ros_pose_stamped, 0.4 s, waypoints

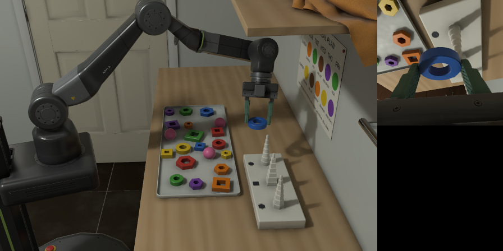R 692 -201 973, -22 -38 -90, 87 -49 0, 59. Base. Camera 154 -1232 1619, 25 83 -50, 95 -30 -3
pose: {position: {x: 0.6921, y: -0.2008, z: 0.9730}, orientation: {x: 0.841, y: 0.492, z: -0.195, w: 0.111}}
gripper: {position: 0.0593}
base: {forward: 0.0000, left: 0.0000, turn_left: 0.000}

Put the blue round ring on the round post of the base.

pose: {position: {x: 0.7059, y: -0.2492, z: 0.9772}, orientation: {x: 0.804, y: 0.550, z: -0.186, w: 0.128}}
gripper: {position: 0.0460}
base: {forward: 0.0003, left: -0.0002, turn_left: -0.001}
